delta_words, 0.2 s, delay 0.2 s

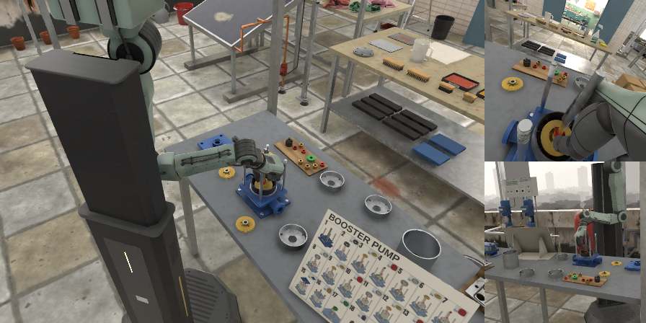R 87 929 991, -13 97 22, 92 4 39, 15, tips 19 32 149, 20 80 150, 8 53 86, -13 48 79. Base. Camera 1049, 0 65 76, 100 0 0

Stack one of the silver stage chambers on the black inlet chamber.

R up 89 open 15t500488500i499512500m500500503r500500500 B500500500
